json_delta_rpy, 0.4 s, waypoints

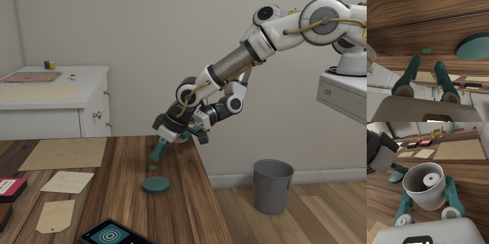R 563 -192 78, 89 37 -26, 40 -91 6, 61. L 626 -92 53, 40 -20 -89, 44 90 -1, 28. Camera 658 674 409, -12 -94 -33, -99 12 1

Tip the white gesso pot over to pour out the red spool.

{"right": {"position": {"x": 16.3, "y": 5.3, "z": 52.6}, "rotation": {"roll": -18.7, "pitch": -10.6, "yaw": 9.7}, "grip": 0.72}, "left": {"position": {"x": -36.7, "y": 16.6, "z": 72.1}, "rotation": {"roll": -13.4, "pitch": -21.9, "yaw": -1.5}, "grip": 0.00}}
